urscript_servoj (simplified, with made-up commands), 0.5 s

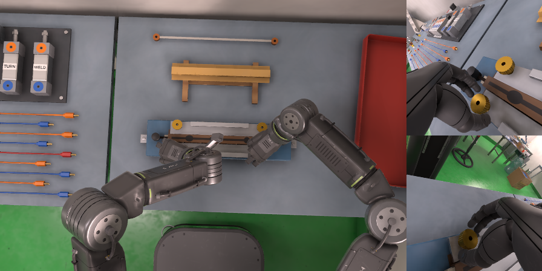R joints 102 35 -110 82 139 -79 -96, 487 -124 71, 0 0 -100, -67 74 0, 35, tips 13 16 104, 20 63 105, 6 63 105, -8 34 55, -19 34 49. L joints 127 7 -136 105 100 -78 147, 488 106 71, 0 0 -100, -39 -92 0, 35, tips 13 -16 104, 20 -63 105, 5 -63 105, -8 -34 55, -18 -33 50. Torso joints 600. Base. Camera 403 25 1240, 11 1 -99, 3 -100 0
right: servoj([1.7716, 0.6164, -1.9222, 1.4360, 2.4251, -1.3838, -1.6717])
right: rq_move(146)
right: set_thumb([0.013, 0.016, 0.104])
right: set_index([0.020, 0.063, 0.105])
right: set_middle([0.006, 0.063, 0.105])
right: set_ring([-0.008, 0.034, 0.055])
right: set_little([-0.019, 0.034, 0.049])
left: servoj([2.2144, 0.1187, -2.3718, 1.8258, 1.7528, -1.3691, 2.5700])
left: rq_move(144)
left: set_thumb([0.013, -0.016, 0.104])
left: set_index([0.020, -0.063, 0.105])
left: set_middle([0.005, -0.063, 0.105])
left: set_ring([-0.008, -0.034, 0.055])
left: set_little([-0.018, -0.033, 0.050])
set_torso([0.600])
set_base([0.000, 0.000, 0.0000])

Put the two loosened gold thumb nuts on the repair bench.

right: servoj([2.1008, 0.8087, -2.2944, 1.9273, 2.0809, -0.5462, -0.4195])
right: set_ring([-0.008, 0.034, 0.054])
right: set_little([-0.018, 0.034, 0.049])
left: servoj([2.1940, 0.5321, -2.3196, 2.1619, 1.0740, -0.9958, 1.8196])
left: rq_move(145)
left: set_thumb([0.013, -0.015, 0.104])
left: set_index([0.021, -0.064, 0.105])
set_base([0.000, 0.000, 0.0002])
